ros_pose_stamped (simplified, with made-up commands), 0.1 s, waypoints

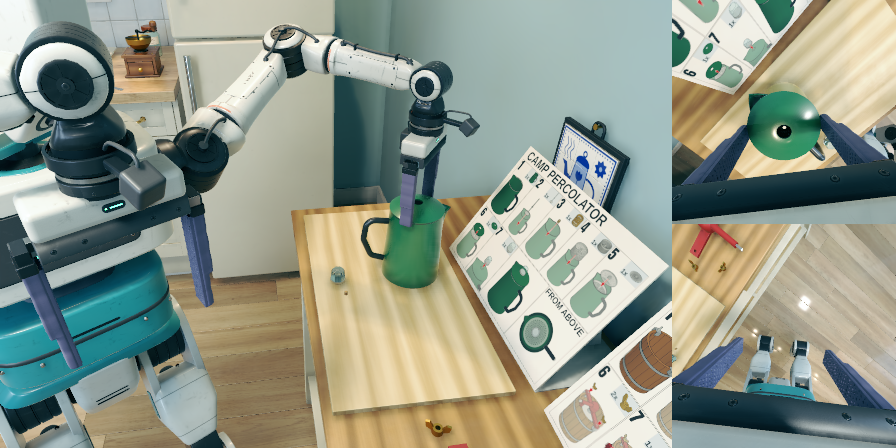R 371 28 353, 0 0 -100, 0 -100 0, 128. L 211 629 186, 0 0 -100, 39 -92 0, 113. Camera 784 -46 725, -65 52 -56, 62 78 1
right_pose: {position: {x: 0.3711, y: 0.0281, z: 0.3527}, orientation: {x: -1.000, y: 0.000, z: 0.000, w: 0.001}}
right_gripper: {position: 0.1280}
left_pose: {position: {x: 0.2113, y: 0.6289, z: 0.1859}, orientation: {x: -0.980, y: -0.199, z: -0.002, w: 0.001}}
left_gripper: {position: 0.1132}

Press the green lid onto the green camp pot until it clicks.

right_pose: {position: {x: 0.3716, y: 0.0291, z: 0.3523}, orientation: {x: -1.000, y: 0.008, z: 0.000, w: 0.001}}
left_pose: {position: {x: 0.2110, y: 0.6290, z: 0.1780}, orientation: {x: -0.981, y: -0.196, z: -0.002, w: -0.001}}
left_gripper: {position: 0.1032}
